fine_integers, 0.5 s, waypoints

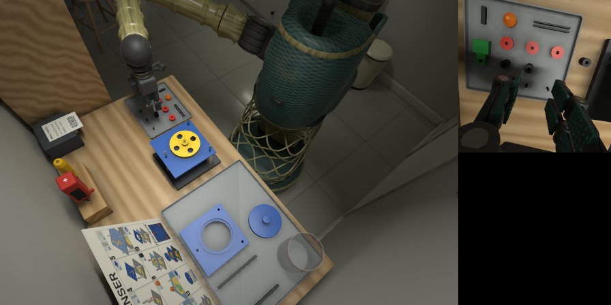R 564 -338 112, 0 0 -100, 38 92 0, 44. Camera 916 192 879, -42 -22 -88, -60 80 9
56409,-33801,11158,-6109,-30785,-38,4407

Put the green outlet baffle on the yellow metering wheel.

53457,-44691,5051,-4084,-31152,-12,4407
